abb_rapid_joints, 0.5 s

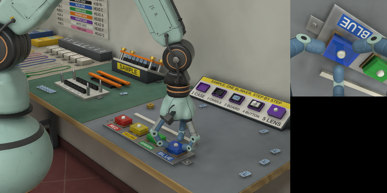R joints 44 31 115 11 27 -144, 290 -320 828, -1 -3 -100, -1 100 -3, 43, tips 0 -29 132, 26 15 133, -26 15 133. Torso joints 253. Base. Camera -369 -965 1327, 60 71 -36, 76 -65 0
MoveAbsJ [44.3,31.2,115.2,10.9,26.8,-144.3], vmax, fine, tool0;
g_MoveTo 42.7;
Set_thumb [0.0,-28.7,132.1];
Set_index [25.7,14.6,132.7];
Set_middle [-25.7,14.7,132.8];
Set_torso [253.3];
Set_base [0.0,0.0,0.0];

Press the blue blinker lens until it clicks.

MoveAbsJ [44.8,31.0,115.1,13.5,28.3,-147.1], vmax, fine, tool0;
g_MoveTo 38.5;
Set_thumb [0.0,-27.2,132.5];
Set_index [23.8,13.7,132.8];
Set_middle [-23.6,13.8,132.7];
